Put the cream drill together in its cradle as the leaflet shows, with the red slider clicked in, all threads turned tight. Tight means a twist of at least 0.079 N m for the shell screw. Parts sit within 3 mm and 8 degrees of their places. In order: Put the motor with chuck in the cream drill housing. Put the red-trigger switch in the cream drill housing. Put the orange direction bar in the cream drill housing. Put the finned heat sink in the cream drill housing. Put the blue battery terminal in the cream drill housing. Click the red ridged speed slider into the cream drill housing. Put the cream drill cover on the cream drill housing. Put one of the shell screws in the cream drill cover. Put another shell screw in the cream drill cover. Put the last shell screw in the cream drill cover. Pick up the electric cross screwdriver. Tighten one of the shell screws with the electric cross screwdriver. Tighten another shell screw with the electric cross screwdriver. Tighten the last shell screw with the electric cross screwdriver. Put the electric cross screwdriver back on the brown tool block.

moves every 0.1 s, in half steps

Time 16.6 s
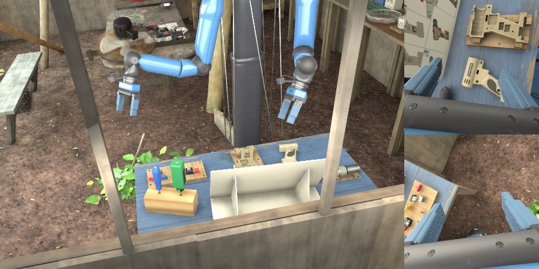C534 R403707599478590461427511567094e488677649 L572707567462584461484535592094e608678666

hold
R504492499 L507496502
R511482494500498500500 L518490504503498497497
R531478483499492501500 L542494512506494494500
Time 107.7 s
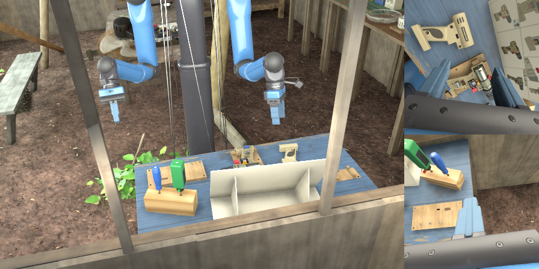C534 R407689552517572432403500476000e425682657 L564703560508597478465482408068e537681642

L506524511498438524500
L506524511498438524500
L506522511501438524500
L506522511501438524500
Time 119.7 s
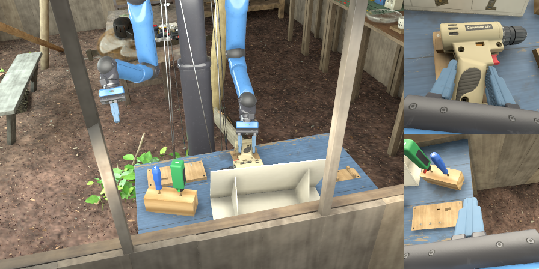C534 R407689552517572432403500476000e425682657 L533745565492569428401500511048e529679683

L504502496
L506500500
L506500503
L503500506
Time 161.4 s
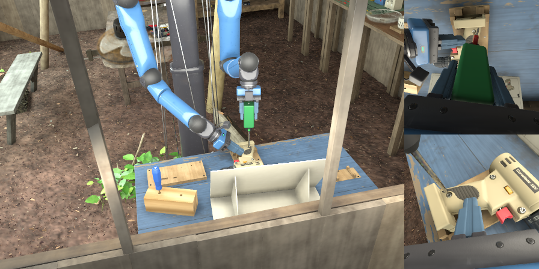C534 R529746568578561489485501401000e431680627 L536707575499598479600500494046e522682659

L501508499
L501508499
L503508500
hold
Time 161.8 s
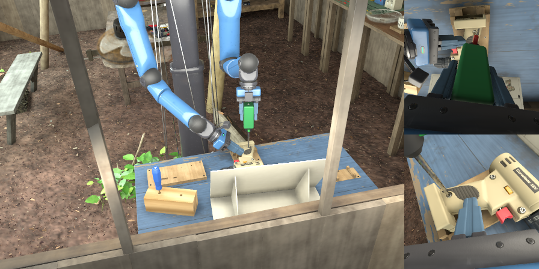C534 R529747568578561489485501401000e431680627 L536708575499598479600500494046e522682659

L504510499
hold
hold
hold
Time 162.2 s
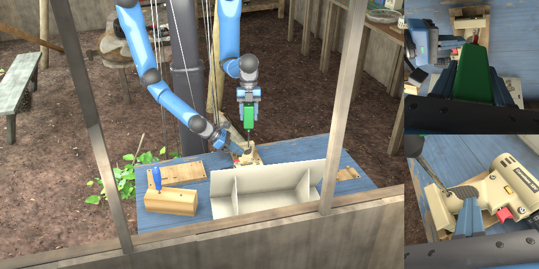C534 R529746568578561489485501401000e431680627 L536708575499598479600500494046e522682659

L503510500
hold
hold
hold
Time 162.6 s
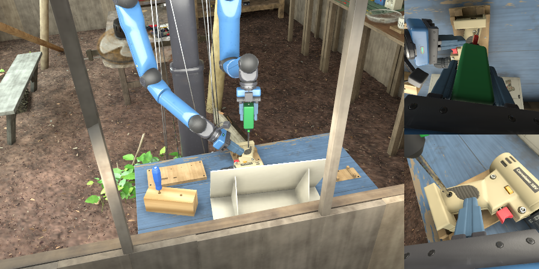C534 R529747569578561489485501401000e431680627 L536708575499598479600500494046e522682659

L504510499
hold
hold
L503510500
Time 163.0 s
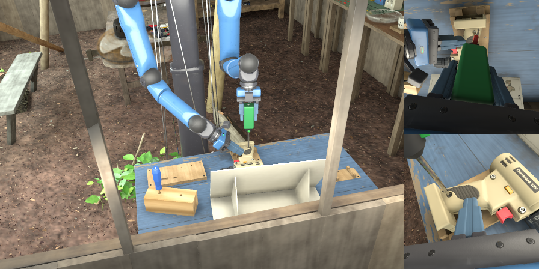C534 R529747569578561489485501401000e431680627 L536708575499598479600500494046e522682659

hold
hold
hold
L504510499
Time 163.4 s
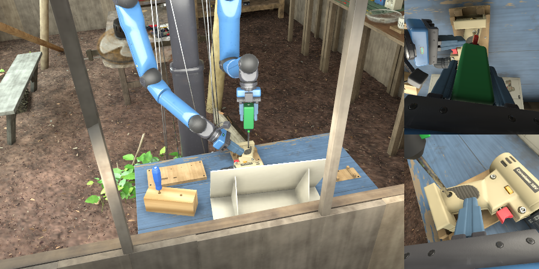C534 R529747569578561489485501401000e431680627 L536709575499598479600500494046e522682659

hold
hold
L501510499
hold
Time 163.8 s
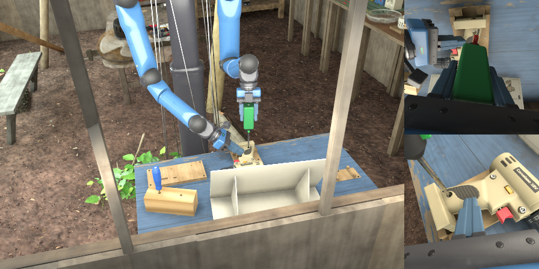C534 R529747569578561489485501401000e431680627 L536709575499598479600500494046e522682659

L503510500
hold
L504510499
hold
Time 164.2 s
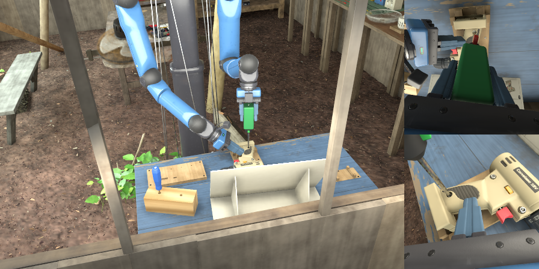C534 R529747569578561489485501401000e431680627 L536709575499598479600500494046e522682659

hold
L503510500
L503510500
hold
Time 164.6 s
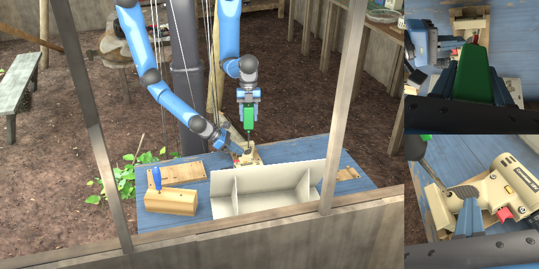C534 R529747569578561489485501401000e431680627 L536709575499598478600500494046e521682660

hold
L504510499
hold
hold
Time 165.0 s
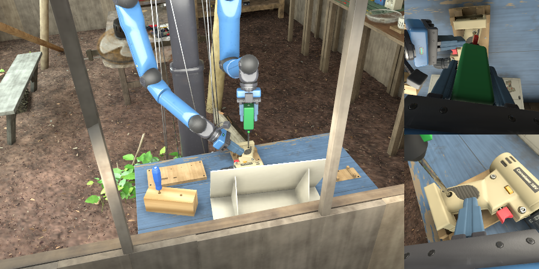C534 R529747569578561489485501401000e431680627 L536709575499598479600500494046e521682659

hold
hold
L503508500500502500500
hold
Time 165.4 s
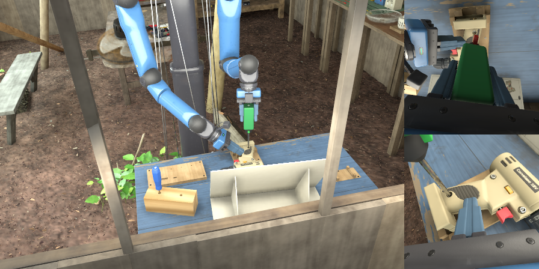C534 R529747569578561489485501401000e431680627 L536709575499598478600500494046e521682660

hold
hold
hold
hold
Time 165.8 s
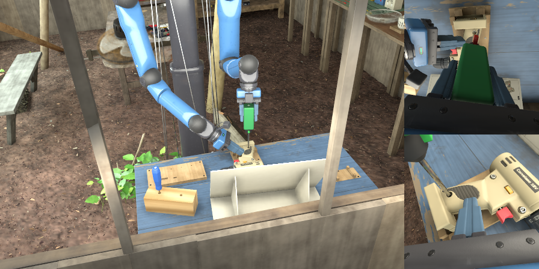C534 R529747569578561489485501401000e431680627 L536709575499598478600500495046e521682660

hold
hold
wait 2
L501504499500502500500
L501498499500500500500
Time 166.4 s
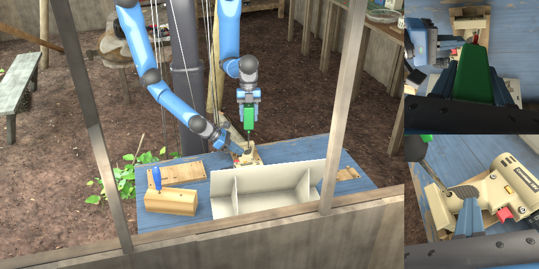C534 R529747569578561489485501401000e431680627 L536709575499598478600500496046e521682660

L501492499
L503486500
L503476500500504500500
L501466499
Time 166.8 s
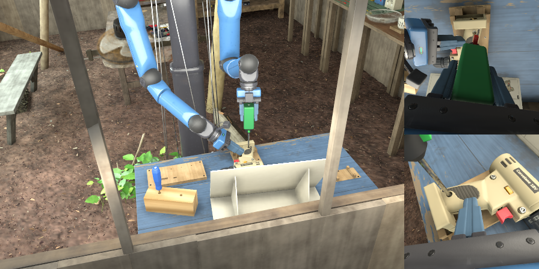C534 R529746568579561489485501401000e431680628 L536708574499598478600500495046e521682660

L501458496
L503456489500506500500
R501500501500500500510 L501500501500500500500
R501500501500500500505
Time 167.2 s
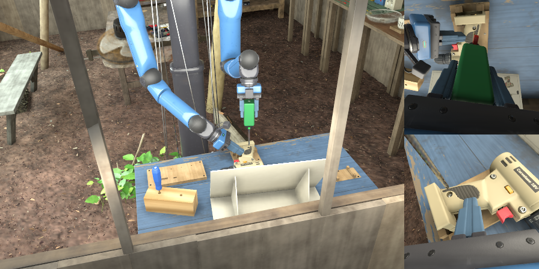C534 R529747569578561489485501401000e431680627 L536705574499598479600500494046e522682656

hold
R503500500
hold
hold
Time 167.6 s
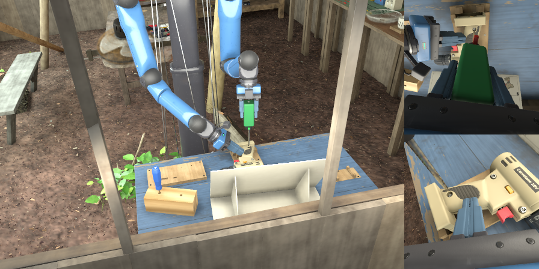C534 R529747569578561489485501401000e431680628 L536705574499598478600500494046e522682658

L501492499
R504502499 L501484499501502501500
R506504500 L503486477
R507504499 L506496446
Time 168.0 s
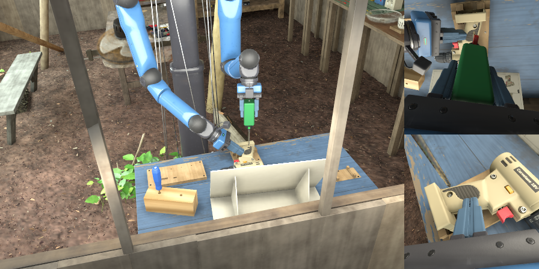C534 R529747569578561489485501401000e431680627 L536703571498598479600500494046e523682654

L509502424
L511504417
L509508435
L506512463
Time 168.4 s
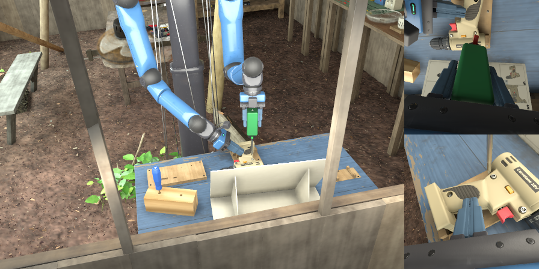C534 R529747569578561489485501401000e431680628 L538704555498598479600500494046e526682639

L503508486
hold
hold
L504500499
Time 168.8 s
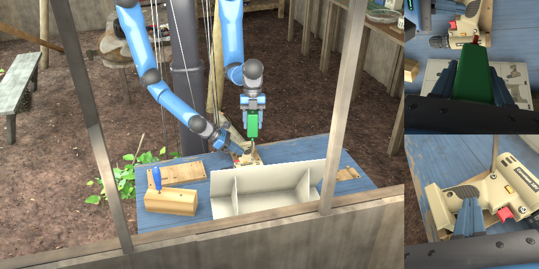C534 R529747569578561489485501401000e431680627 L538705554498598479600500494046e526682638

hold
L503504497
L504508499
L504510499
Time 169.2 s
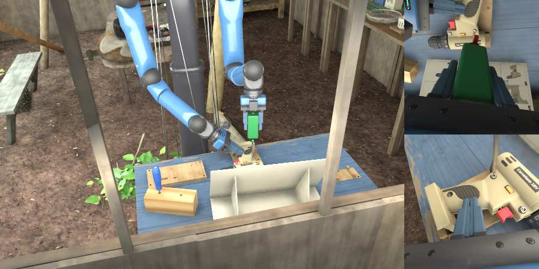C534 R529747569578561489485501401000e431680627 L538707554498598479600500494046e526682638

L504510499
L503508500
L503506500
L503506500
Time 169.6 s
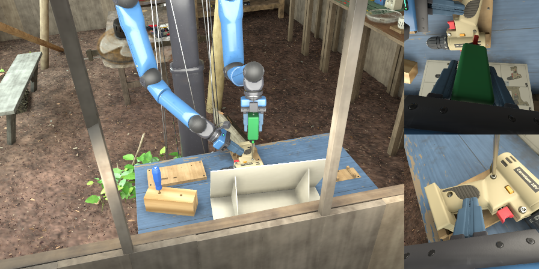C534 R529747569578561489485501401000e431680627 L538708554498598479600500494046e526682639

L501510499
hold
L504512499
L504512499
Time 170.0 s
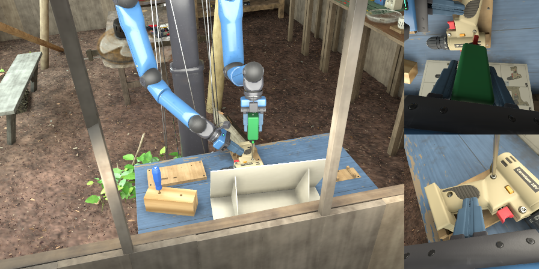C534 R529747569578561489485501401000e431680627 L538708554498598479600500494046e526682639

hold
hold
hold
L503512500
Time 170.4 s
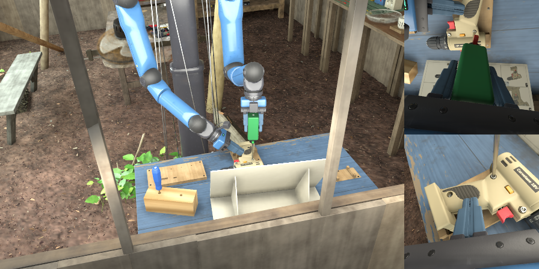C534 R529747569578561489485501401000e431680627 L538708554498598479600500494046e526682639

hold
hold
hold
L501512499
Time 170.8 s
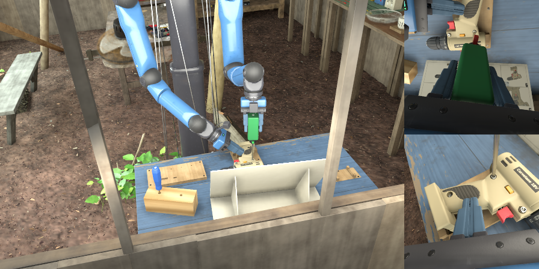C534 R529747569578561489485501401000e431680627 L538708554498598479600500494046e526682639

hold
L503512500
hold
hold
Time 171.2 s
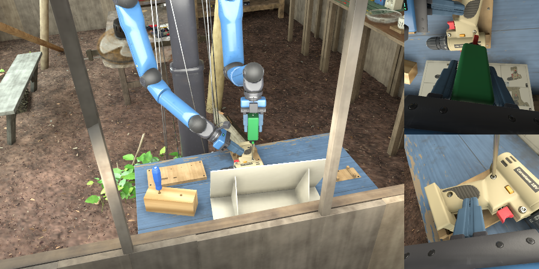C534 R529747569578561489485501401000e431680627 L538709554498598479600500494046e526682639

hold
L504512499
hold
hold
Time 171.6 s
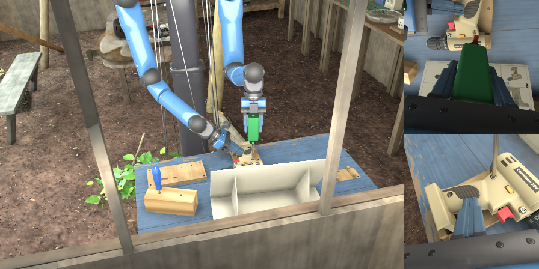C534 R529747569578561489485501401000e431680627 L538709554498598479600501494046e526682639

L501510499
hold
L503512500
hold
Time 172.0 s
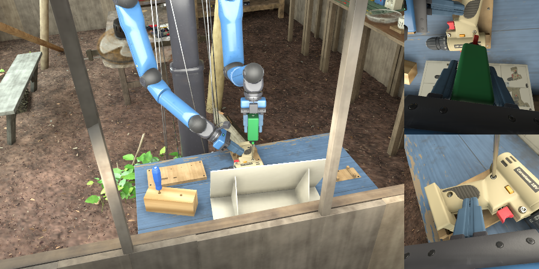C534 R529747569578561489485501401000e431680627 L538709554498598479600500494046e526682639

hold
hold
hold
hold
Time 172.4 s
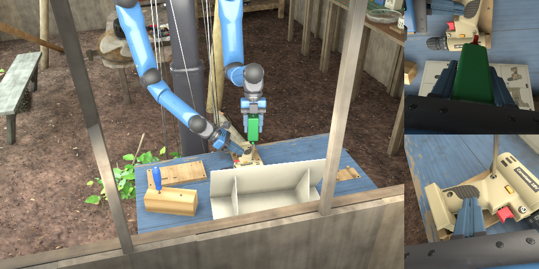C534 R529747569578561489485501401000e431680627 L538709554498598479600500494046e526682639

hold
L503512500
hold
hold
